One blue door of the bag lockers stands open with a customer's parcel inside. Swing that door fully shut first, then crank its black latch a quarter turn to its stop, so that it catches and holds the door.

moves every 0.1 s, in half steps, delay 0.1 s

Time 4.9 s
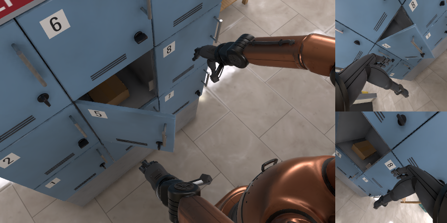C566 R530706378500600499436500577081t513490603i518589604m503590605r489590602e591614318 L493705286501600500564499423081t513510603i518411604m503411605r489410602e540601226

hold
R500502500 L500502500
R500508500e500508500 L500508500e500508500
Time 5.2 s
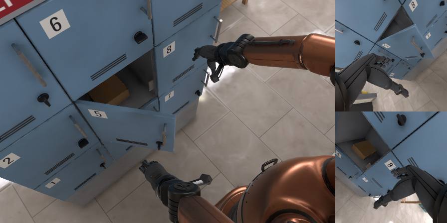C566 R530706378500600499436500577081t513490603i518589604m503590605r489590602e591614318 L493705286501600500564499423081t513510603i518411604m503411605r489410602e540601226

R500516500e500518500 L500516500e503518499
R503526499e501526498 L501526498e503528499
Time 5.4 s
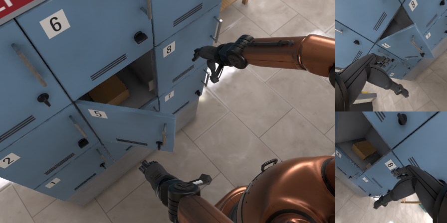C566 R529708378500600499436500577081t513490603i518589604m503590605r489590602e591615318 L493707286501600500564499423081t513510603i518411604m503411605r489410602e540602226

R501532498e501534498 L501534498e501534498
R500540500e500540500 L501542498e498540499
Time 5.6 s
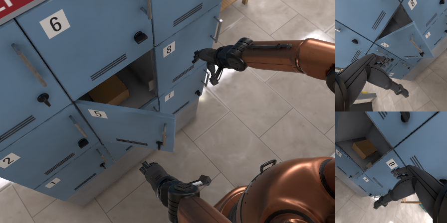C566 R530711378500600499436500577081t513490603i518589604m503590605r489590602e591618318 L493710286501600500564499423081t513510603i518411604m503411605r489410602e540605226

R500548500e498544504 L500548500e495544502
R500552500e497546503 L500552500e492546503
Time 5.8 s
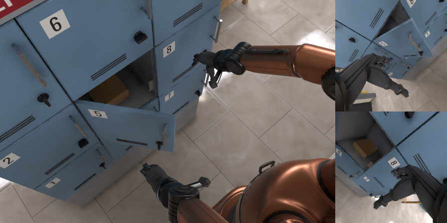C566 R530716378500600499436500577081t513490603i518589604m503590605r489590602e590622318 L493715286501600500564499423081t513510603i518411604m503411605r489410602e540609226

R500548500e497544501 L502548501e495544502
R502542501e500542500 L502542501e498542499
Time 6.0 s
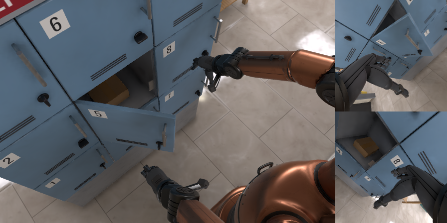C566 R529722378500600499436501577081t513490603i518589604m503590605r489590602e590628318 L493721286501600500564499423081t513510603i518411604m503411605r489410602e539615226

R502540501e500540500 L501540498e500542500
R500540500e500540500 L501540498e500540500
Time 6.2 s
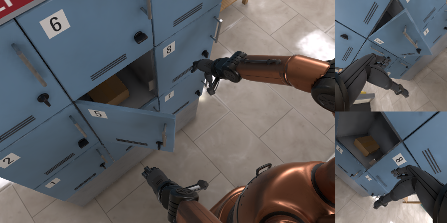C566 R530727378500600499436501577081t513490603i518589604m503590605r489590602e590632318 L494726286501600500564499423081t513510603i518411604m503411605r489410602e538619227

R500538500e500540500 L500538500e502540501
R500540500e500540500 L500540500e500540500
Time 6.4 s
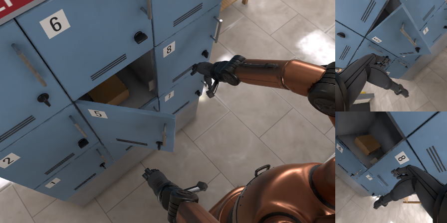C566 R529731378500600499436500577081t513490603i518589604m503590605r489590602e590637318 L494730286501600500564499423081t513510603i518411604m503411605r489410602e538624227

R501538498e500540500 L500538500e500540500
R501536498e501538498 L501536498e503540499
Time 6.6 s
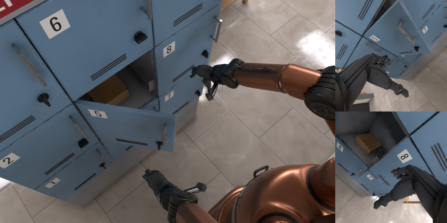C566 R529736378500600499436501577081t513490603i518589604m503590605r489590602e590641318 L494735286501600500564499423081t513510603i518411604m503411605r489410602e538628227

R502540501e500540500 L500540500e500540500
R502540501e500540500 L500540500e500542500
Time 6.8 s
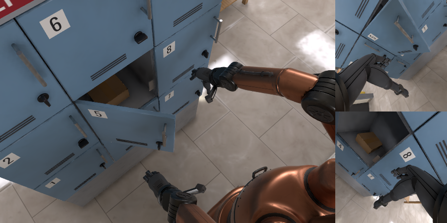C566 R530740378500600499436500577081t513490603i518589604m503590605r489590602e590645318 L494739286501600500564499423081t513510603i518411604m503411605r489410602e539632227

R500538500e502540501 L500538500e503540499
R500540500e500540500 L500540500e500540500
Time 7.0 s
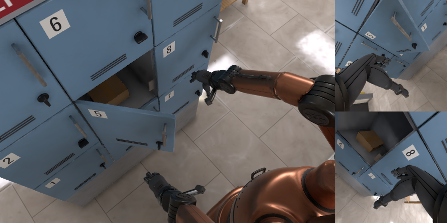C566 R530744378500600499436501577081t513490603i518589604m503590605r489590602e590650318 L493743286501600500564499423081t513510603i518411604m503411605r489410602e538637227

R500538500e500540500 L501540498e500540500
R500540500e500540500 L501540498e500540500
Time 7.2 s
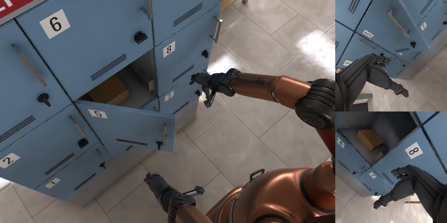C566 R530749378500600499436500577081t513490603i518589604m503590605r489590602e590654318 L494748286501600500564499423081t513510603i518411604m503411605r489410602e538641227

R500538500e500540500 L500538500e503540499
R501542498e500542500 L500542500e498542499
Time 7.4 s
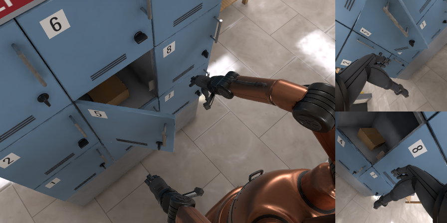C566 R530753378500600499436500577081t513490603i518589604m503590605r489590602e590659318 L494752286501600500564499423081t513510603i518411604m503411605r489410602e538646227

R501542498e500542500 L500542500e500542500
R500542500e500542500 L500542500e500542500
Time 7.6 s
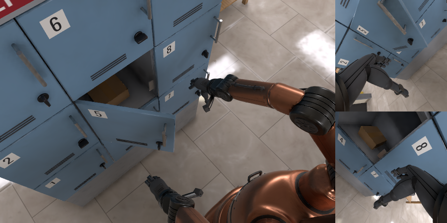C566 R530758378500600499436500577081t513490603i518589604m503590605r489590602e590663318 L493757286501600500564499423081t513510603i518411604m503411605r489410602e538651227

R500540500e500542500 L502540501e500542500
R502540501e500540500 L501540498e501540498
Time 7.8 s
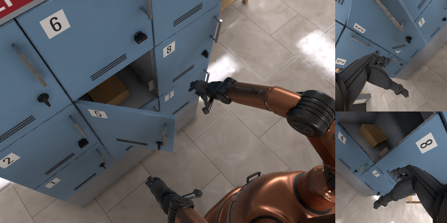C566 R529762378500600499436500577081t513490603i518589604m503590605r489590602e590668318 L493761286501600500564499423081t513510603i518411604m503411605r489410602e538655227

R502540501e500540500 L500538500e500540500
R500536500e500540500 L500536500e502538501
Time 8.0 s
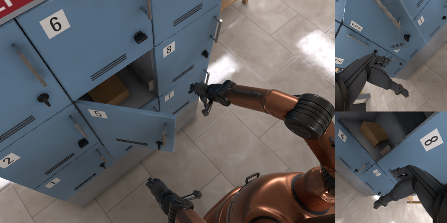C566 R530767378500600499436500577081t513490603i518589604m503590605r489590602e590673318 L494766286501600500564499423081t513510603i518411604m503411605r489410602e538660226

R500536500e501538498 L502536501e503538499
R500532500e503538499 L500534500e505538498
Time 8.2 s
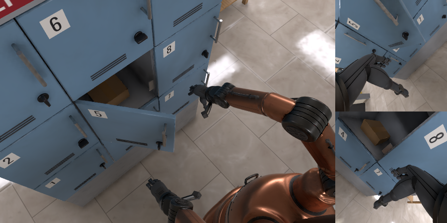C566 R530771378500600499436500577081t513490603i518589604m503590605r489590602e590677318 L493770286501600500564499423081t513510603i518411604m503411605r489410602e539664227

R501526498e505534498 L501528498e511536496
R501518498e503524497 L502518501e508524497
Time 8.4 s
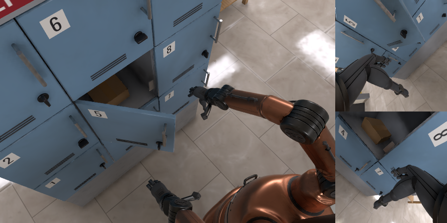C566 R530775378500600499436500577081t513490603i518589604m503590605r489590602e590681318 L493774286501600500564499423081t513510603i518411604m503411605r489410602e539668226

hold
R500502500
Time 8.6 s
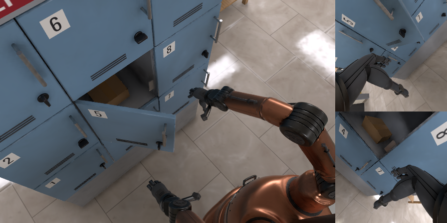C566 R530776378500600499436501577081t513490603i518589604m503590605r489590602e591684318 L494775286501600500564499423081t513510603i518411604m503411605r489410602e540671226

L500500500
R500502500
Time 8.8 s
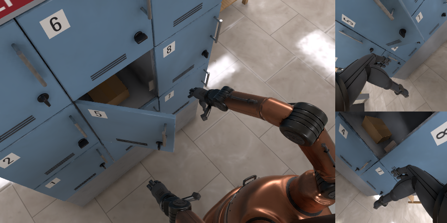C566 R530776378500600499436500577081t513490603i518589604m503590605r489590602e591684318 L494775286501600500564499423081t513510603i518411604m503411605r489410602e540671226

hold
Lt500499500i500501500m500501500r500501500
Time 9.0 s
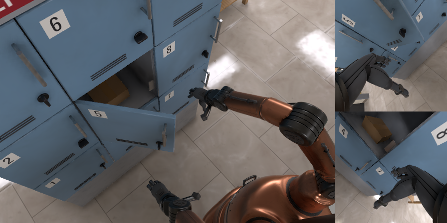C566 R530776378500600499436500577081t513490603i518589604m503590605r489590602e591684318 L494775286501600500564499423081t513510603i518411604m503411605r489410602e540671226

R506500501 L499502506503498497500t500489501i500512501m500512500r500512500
R514500502 L495504515510494493500i500514501
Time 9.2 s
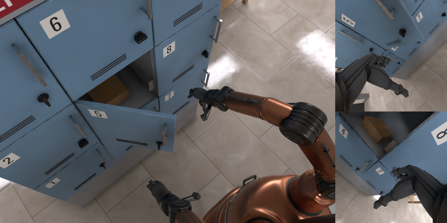C566 R530776378500600499436500577081t513490603i518589604m503590605r489590602e591684318 L494775286501600500564499423081t513509604i518412605m503411605r489411602e540671226

R521500503 L495506520513492491500t500486501i500513501m500512500r500512500
R523500504 L495508522516492490500i500506500m500507500r500507500
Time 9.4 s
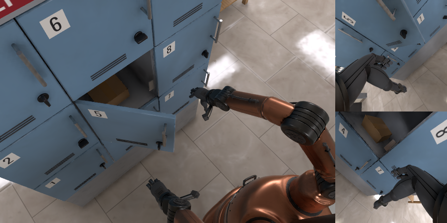C566 R532776379500600499436500577081t513490603i518589604m503590605r489590602e592684318 L493776288504600504566500425066t513501604i518423605m503421605r489421602e538672226

R540500505 L491510529520490485500t500491500i500504500m500503500r500506500
R561498510 L488514536526486481500t500498500i500500499m500502500r500502500e448534483
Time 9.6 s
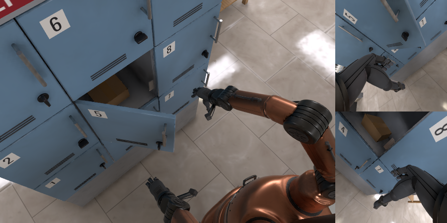C566 R534776379500600499436500577081t513490603i518589604m503590605r489590602e593683319 L493777291508599510568502427056t513495605i518427606m503425605r490425602e535674225

R563500511 L486516540527482479500t500497500i500501500m500502500r500504500e443542481
R550500507 L488516541528482477500t501481497i500511499m500507499e440548477
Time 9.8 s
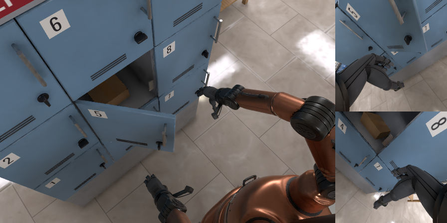C566 R542776380500600499436500577081t513490603i518589604m503590605r489590602e598680320 L491779295515597521573503431053t513493605i518428605m503426605r490427602e529677223

R527500503 L486518540530482478500t500498500i500502500m500501500
L488518541529484480500t501484497i500511499m500506499
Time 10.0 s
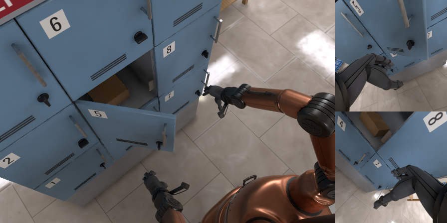C566 R546776381499600499436500577081t513490603i518589604m503590605r489590602e602679322 L490780300521592532578504437041t513484604i518433605m503429605r490429602e523683221

L488516541527484479500t499509500i500496500m500501500
L490516542527484479500t500507500i500497500m500501500
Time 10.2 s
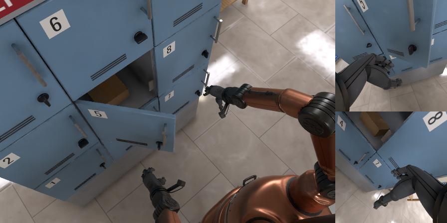C566 R546776381500600499436500577081t513490603i518589604m503590605r489590602e602678322 L489782305526587543582504442036t513481604i518435605m503431605r490429602e516689218

L493516541527484479500
L494514541529482480500
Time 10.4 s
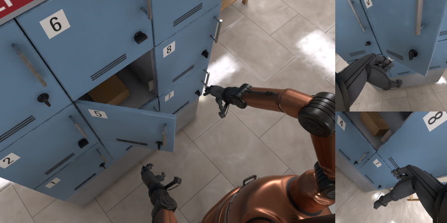C566 R547776381500600499436500577081t513490603i518589604m503590605r489590602e602678322 L488783310530579553585502448044t513488604i518432605m503431605r490429602e511696216

L496512542529482480500
L500512544527484479500
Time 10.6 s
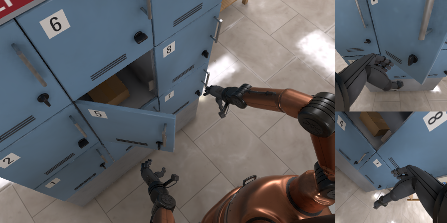C566 R546776381500600499436500577081t513490603i518589604m503590605r489590602e602678322 L487785315532571563589501454047t513490604i518431605m503431605r490429602e506704215

L502510545527484479500
L502508545527484479500
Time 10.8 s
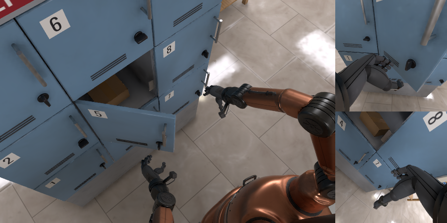C566 R546776381500600499436500577081t513490603i518589604m503590605r489590602e602678322 L487786320533561572591498459047t513490604i518431605m503431605r490429602e501712214

L504506546523486482500
L506504549517488488500
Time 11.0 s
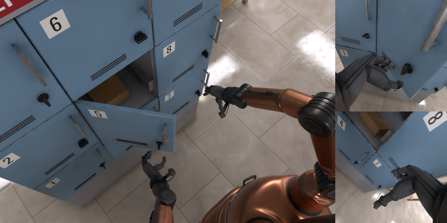C566 R546776381500600499436500577081t513490603i518589604m503590605r489590602e602678322 L488786326533551579593494465047t513490604i518431605m503431605r490429602e498721214

L507504547510492493500
L508502545503494497500
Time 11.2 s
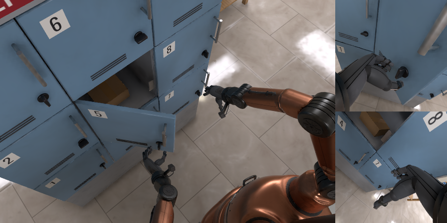C566 R546776381500600499436500577081t513490603i518589604m503590605r489590602e602679322 L488786331532546583594492468047t513490604i518431605m503431605r490429602e495727216

L511500549502488501500
L512498556500480500500
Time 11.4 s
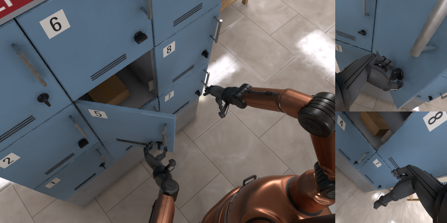C566 R546776381500600499436500577081t513490603i518589604m503590605r489590602e602679322 L489787336530545584595492471047t513490604i518431605m503431605r490429602e494729221

R502500501 L513498569500472500500
L509498581500466500500
